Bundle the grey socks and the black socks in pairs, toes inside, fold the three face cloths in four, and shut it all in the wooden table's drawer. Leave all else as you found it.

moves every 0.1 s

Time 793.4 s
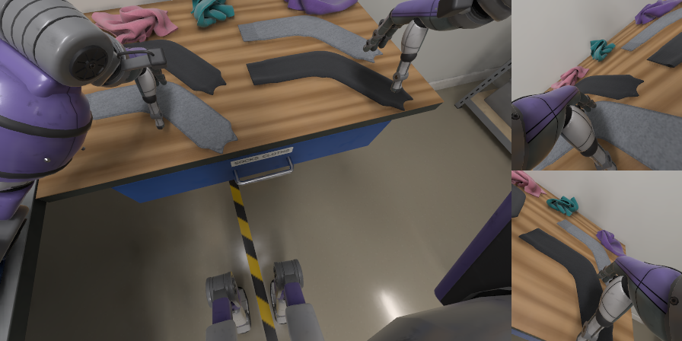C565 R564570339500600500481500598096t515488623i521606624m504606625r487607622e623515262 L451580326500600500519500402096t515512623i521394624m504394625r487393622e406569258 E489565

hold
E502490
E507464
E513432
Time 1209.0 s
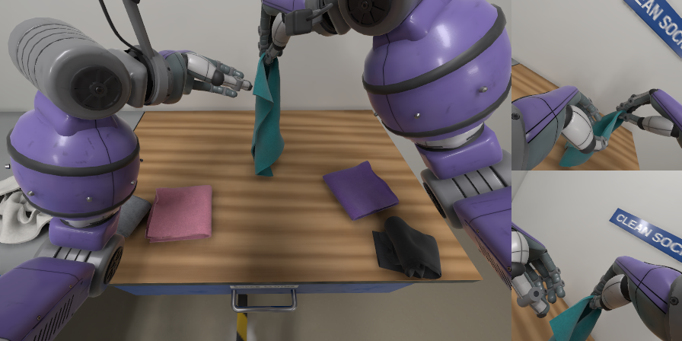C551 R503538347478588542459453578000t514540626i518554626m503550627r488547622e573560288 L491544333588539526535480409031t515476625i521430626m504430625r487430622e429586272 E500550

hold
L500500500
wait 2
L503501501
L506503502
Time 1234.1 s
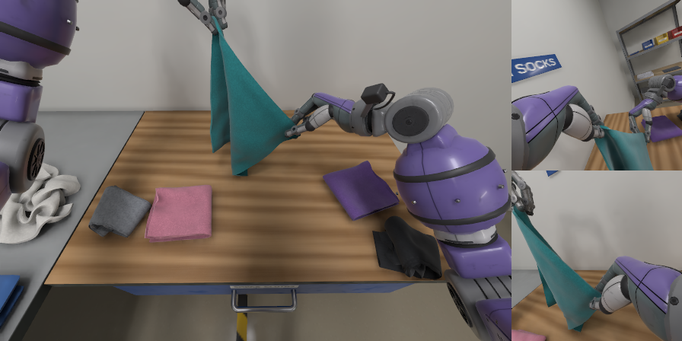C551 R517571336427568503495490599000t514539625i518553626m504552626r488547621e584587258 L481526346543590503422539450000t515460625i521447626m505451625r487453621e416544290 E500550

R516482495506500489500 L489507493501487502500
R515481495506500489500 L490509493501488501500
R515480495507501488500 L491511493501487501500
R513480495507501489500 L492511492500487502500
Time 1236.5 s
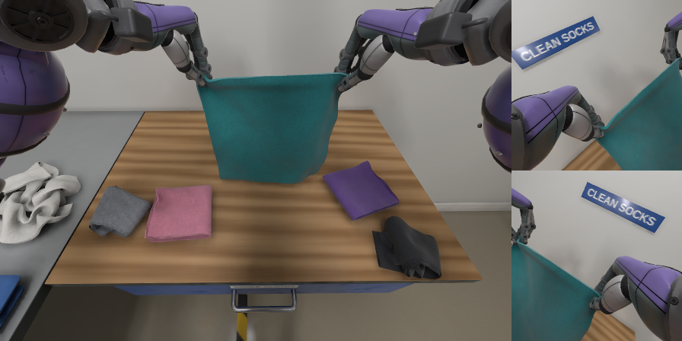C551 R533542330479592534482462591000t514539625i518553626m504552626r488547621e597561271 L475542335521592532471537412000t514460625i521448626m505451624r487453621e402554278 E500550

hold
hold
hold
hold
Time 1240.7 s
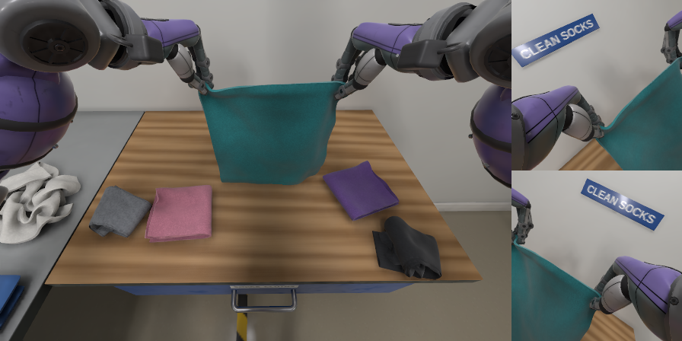C551 R533546329481591536485461591000t514539625i518553626m504552626r488547621e597563270 L475546334520592533472538412000t514460625i521448626m505451624r487453621e401556277 E500550

R499520504501503498500 L501520505501497501500
R500521509501504498500 L501520509501497501500
R501520513501504499500 L501519513501497501500
R501518515501503499500 L502518515
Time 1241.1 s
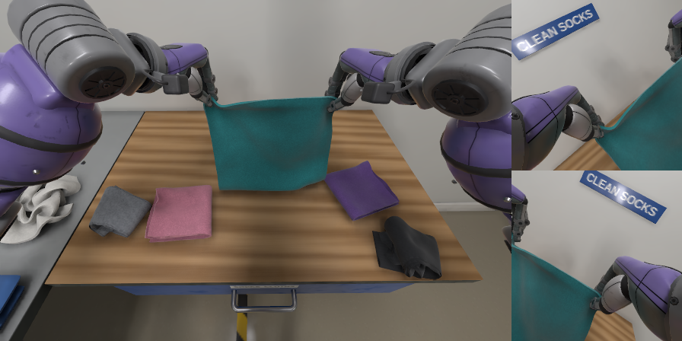C551 R533555334485591538489460591000t514539625i518553626m504552626r488547621e597568267 L476555339517592535476539411000t514460625i521448626m505451624r487453621e402561275 E500550

R501517516501502499500 L502518516501498500500
R501516517501502499500 L501516517501498500500
R501515518501502499500 L501515517501498501500
R501514519501502499500 L501515518
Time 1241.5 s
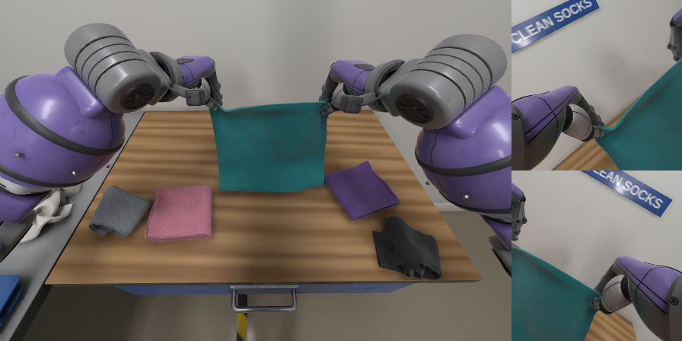C551 R534562342487591539491460591000t514539625i518553626m504552626r488547621e595571266 L476562346516592537478539411000t514460625i521448626m505451624r487453621e405565275 E500550

R501514518500502499500 L502514518501499500500
R501514518500502499500 L502514519501498500500
R502513519501502500500 L501514519
R501513519501502500500 L501514519501499500500
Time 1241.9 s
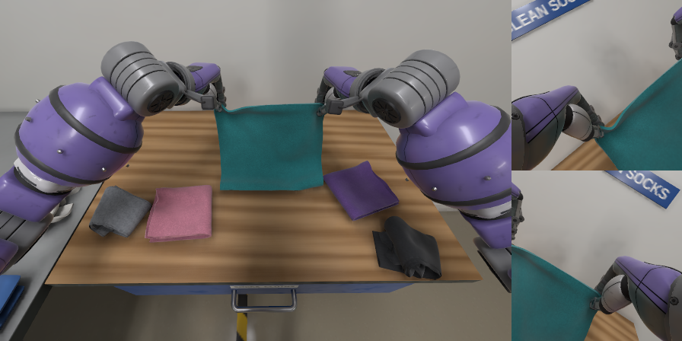C551 R535568350489591539493460591000t514539625i518553626m504552626r488547621e592573267 L477568355515592538479540411000t514460625i521448626m505451624r487453621e408567276 E500550

R501513519501502499500 L501513519501499500500
R502512520 L502512520501498501500e507501505
R501512520501501499500 L502511520
R502512520501502499500 L502512520501499500500
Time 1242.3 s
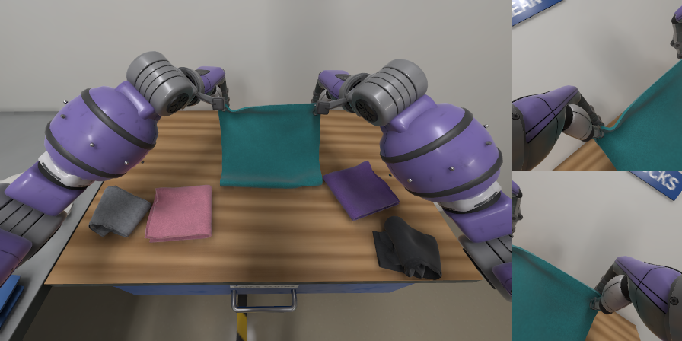C551 R535574359492591540494459591000t514539625i518553626m504552626r488547621e588574269 L478574364513591539480541411000t514460625i521448626m505451624r487453621e412568278 E500550

R501512520501502500500 L501512520501499500500
R501511519501502500500 L501512519501498500500
R501512520501502499500 L501512520
R502511520 L502511520501499501500
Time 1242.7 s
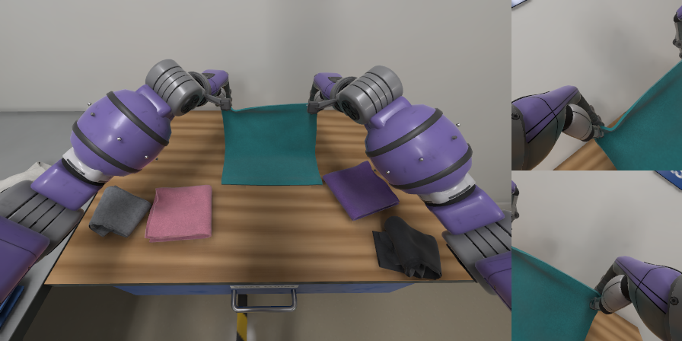C551 R536579368494591541496458591000t514539625i518553626m504552626r488547621e584576271 L478579372512591540482541411000t514460625i521448626m505451624r487453621e416569280 E500550

R502510519501501500500 L502509519501498501500
R501508517501502500500 L501509516
R501507513 L501507513
R500505509 L500505510501499500500
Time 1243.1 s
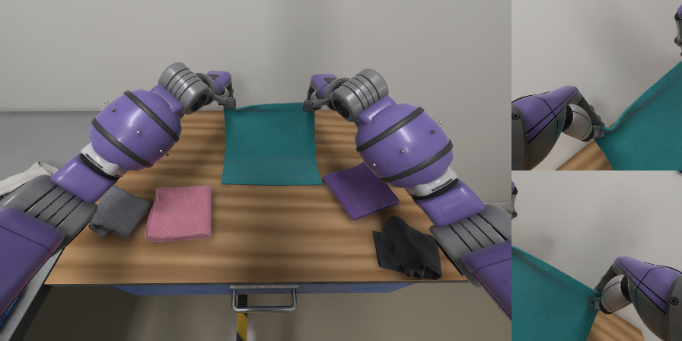C551 R536583374494591542498458591000t514539625i518553626m504552626r488547621e581576274 L479583379511591540483542411000t514460625i521448626m505451624r487453621e421569282 E500550

hold
R500500501
R500500500
R500500500500501499500e502498501 L500500500
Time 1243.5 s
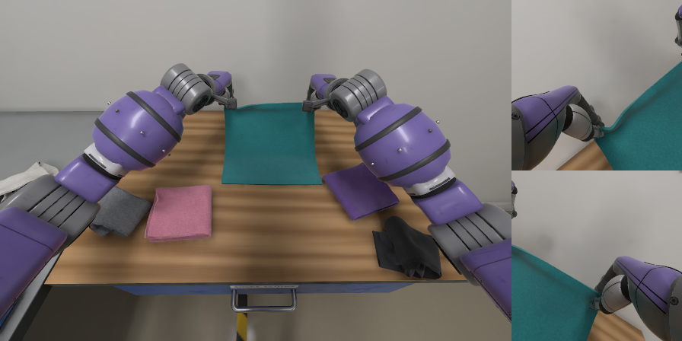C551 R536583375495591542498458591000t514539625i518553626m504552626r488547621e580576274 L479583380511591541484542411000t514460625i521448626m505451624r487453621e422569283 E500550

hold
R500500500500500500500
hold
R501500500
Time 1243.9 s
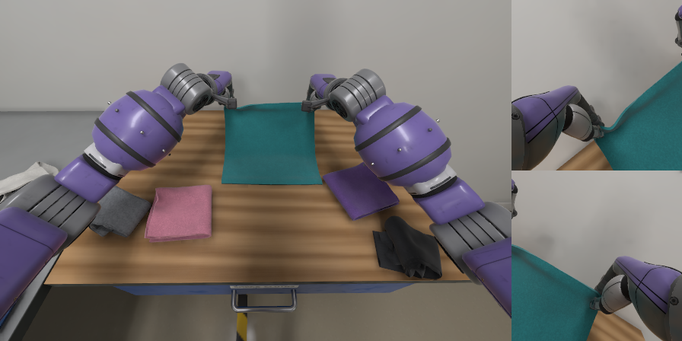C551 R536583375495591542498458591000t514539625i518553626m504552626r488547621e580575275 L479583380511591541484542411000t514460625i521448626m505451624r487453621e422569283 E500550

hold
hold
R501500498 L501500496
R502500496501500500500 L502500492
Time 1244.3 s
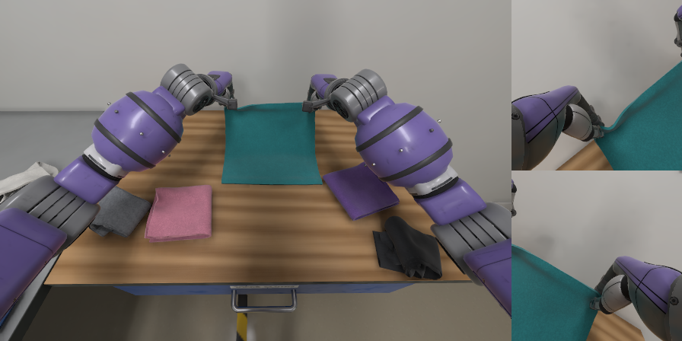C551 R537583374495591542498458591000t514539625i518553626m504552626r488547621e581575274 L479583378511591541484542411000t514460625i521448626m505451624r487453621e422569282 E500550

R503500493 L503501488500499500500
R504501490 L504502484501499500500
R505503487 L504502481501499500500e493506492
R504503486501500499500 L503503479
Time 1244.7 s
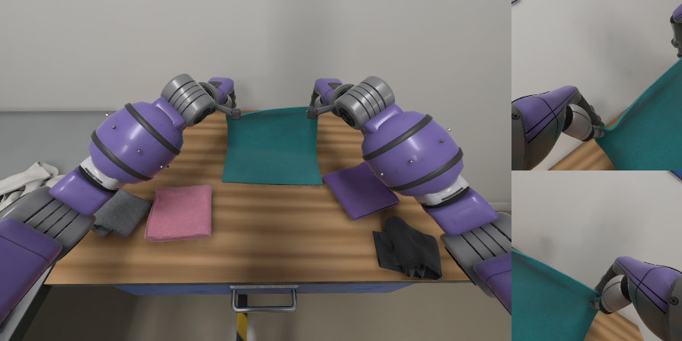C551 R539583370495590543498457590000t514539625i518553626m504552626r488547621e584576271 L481583371511590542485543411000t514460625i521448626m505451624r487453621e420572280 E500550

R502504485 L502503479501499501500
R501504484501500500500 L501505479
R501506482 L501506479501498500500
R500508481501499500500 L500508480
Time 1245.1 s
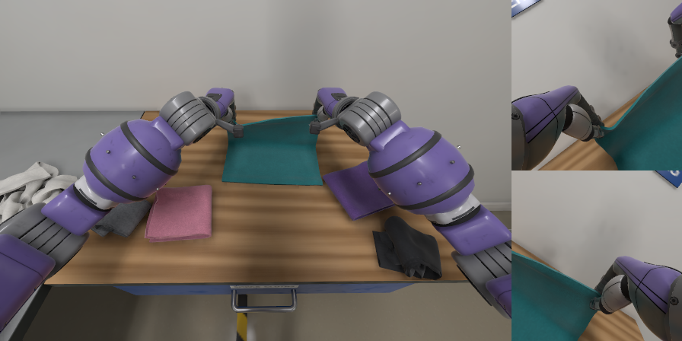C551 R539586362496589545498455589000t514539625i518553626m504552626r488547621e587579265 L481586362509589544487545412000t514460625i521448626m505451624r487453621e417576275 E500550

R499510480 L500511480500499500500
R499511480 L500511480500499501500
R500512482501500499500 L500511482501499501500
R500513484 L500513483501499500500e494507488
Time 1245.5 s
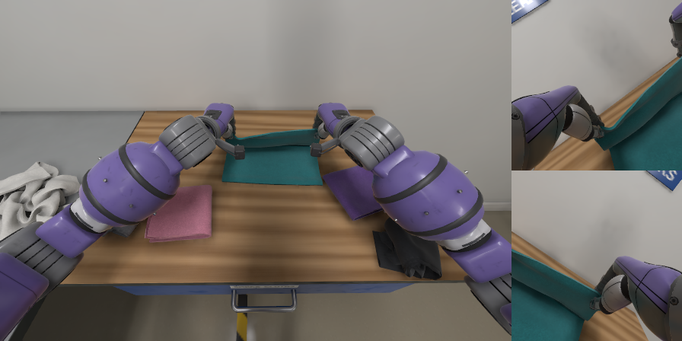C551 R539591354496589546497454589000t514539625i518553626m504552626r488547621e590582258 L481591354508589545488546412000t514460625i521448626m505451624r487453621e415581269 E500550

R499514485 L500514483501499500500
R499515485501500500500 L500515483501498500500
R500515485e506504484 L500515484
R500515485 L500515484500499501500
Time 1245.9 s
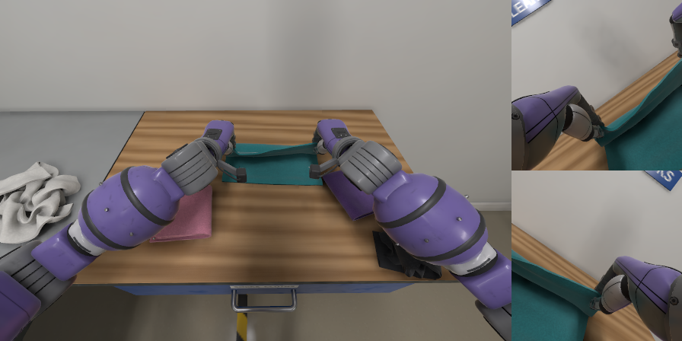C551 R539596348496588547497453588000t514539625i518553626m504552626r488547621e592585251 L481596347507588546489547412000t514460625i521448626m505451624r487453621e413585263 E500550

R500515486501499500500 L500516484501498501500
R500516485 L500516484
R500515485501500499500 L500515485501499500500
R500514486501500499500 L500514484501498500500
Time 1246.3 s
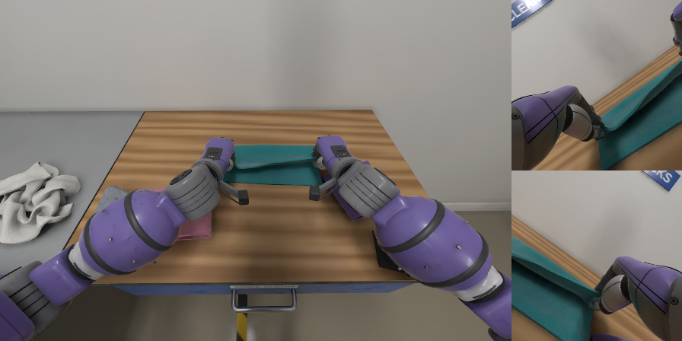C551 R539604341496587549496451587000t514539625i518553626m504552626r488547621e593587244 L481604340506588548491548413000t514460625i521448626m505451624r487453621e412589257 E500550

R499513486501500500500 L500512484501498500500
R500511487501500500500 L501511485501498501500e498505489
R500508489 L500508488
R500505493501500499500 L500505492501499500500
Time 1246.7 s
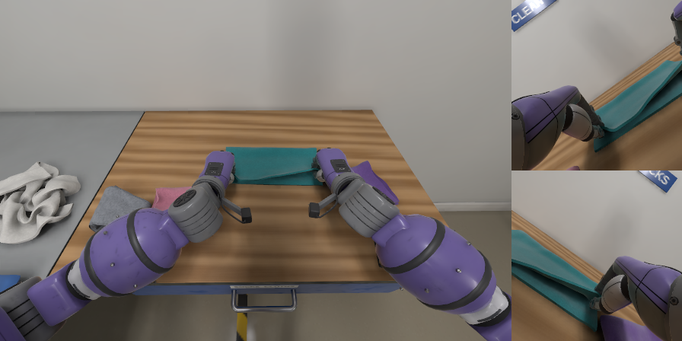C551 R539608336496587550495450587000t514539625i518553626m504552626r488547621e594589237 L481608334504587549493549413000t514460625i521448626m505451624r487453621e412591252 E500550

R500503496 L500503496
hold
L500500500
hold
Rt504528488i502482493 Li498519492m500506497
R500499500t503518492i502490496m500498497r499506501 Lt503482492i499511496m500500499r500495501
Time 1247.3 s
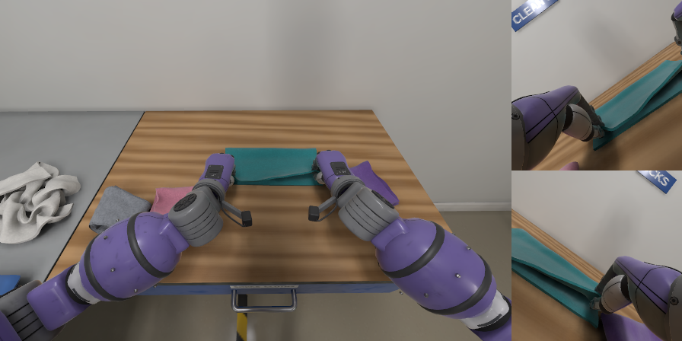C551 R539608335497586550495450586000t514539625i517553626m504552626r488547621e594589236 L481608333504587550493550414000t515460625i522449626m504451624r487452621e412592251 E500550

Rt502498498i503506500m500510499r499514501 Lt501501497i500494499m499488500r499485501
Rt501485500i503517501m500515500r500524502 Lt500514499i499485500m500485500r500482501
Rt500482500i502518499m500515500r500517500 Lt501516500i499482499m500485501r501488500
Rm500511500r501510499 Lt500515500i500485499m500489501r501491499
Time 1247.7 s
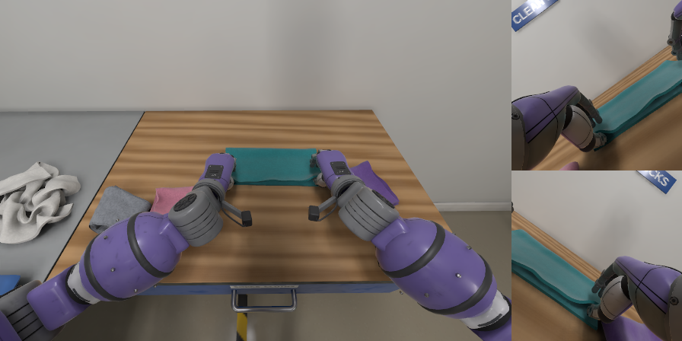C551 R539608335497586550495450586028t515525624i521569626m504568625r487570623e594589236 L481608333504587550493550414024t515472624i521433625m504434625r488435622e412591251 E500550

Rt500494500i501505499 Lt500506500i500494500m500494501
Rt500497500i500501500 L500500500t500504500i500499500r500496500
Lt500503501
R500500500 L500500500i500501500
L500499500
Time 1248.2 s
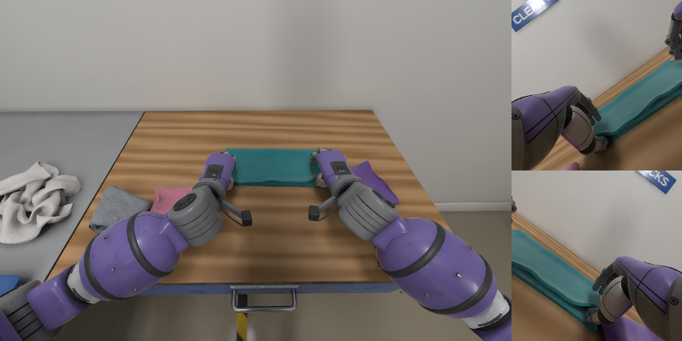C551 R539608335497586550495450586033t515523624i521571625m504572625r488571622e594589236 L481608333504587550493550414030t515475624i521430625m504430625r488430622e412591251 E500550

R500499500t500497500
Rt500497500
R500499500t500497501 L500499500
R500499501
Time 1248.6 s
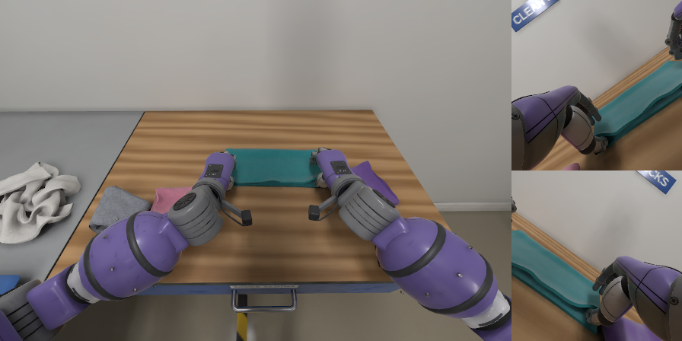C551 R539608335497586550495450586035t515521624i521571625m504572625r488571622e594589236 L481608333504587550493550414031t515476624i521431625m504430625r488430622e412591251 E500550

R500499501 L500499500
R500499500 L500499500
Rt500500501 L500499500
R500499500t500501500 L500499500t500499500
L500499500
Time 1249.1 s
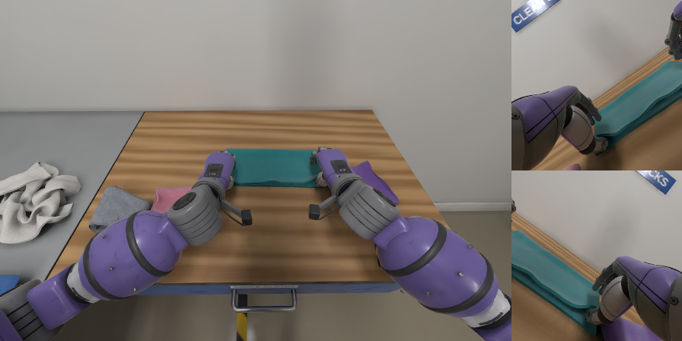C551 R539607335497587550495450586035t515521625i521571625m504572625r488571622e594589237 L481607333504587550493550414031t515477624i521431625m504430625r488430622e412591251 E500550

R500499500 L500499500
R500498500 L500499500
R500498499 L500498499
R501499494 L499498495
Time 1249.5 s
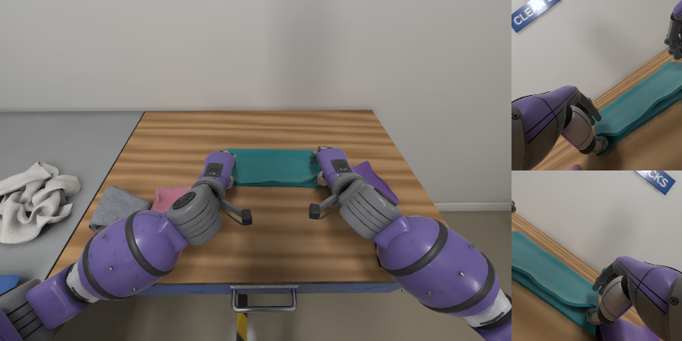C551 R539606335497586550495450586035t515522625i521571625m504572625r488571622e594589237 L481607333504587550493550414030t515476624i521431625m504430625r488430622e412591251 E500550

R502499488t500501499 L498499490
R502496483e509495490 L495496486
R501492482 L493492485
R499483485 L489484487
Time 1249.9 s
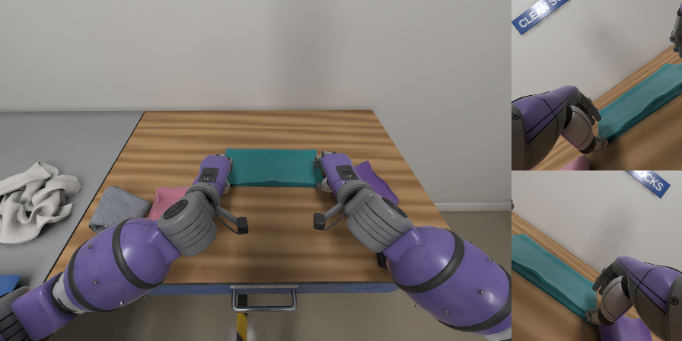C551 R539604329497586550495450586034t515523624i521571625m504572625r488571622e597587233 L479604327504587550493550414030t515476624i521431625m504430625r488430622e409591248 E500550

R498476488500499500500 L485476491
R497477494499496500500 L483476495499503500500
R496482499497493499500 L484481499499506501500e474478502
R493485502496489499500 L484485501498509501500
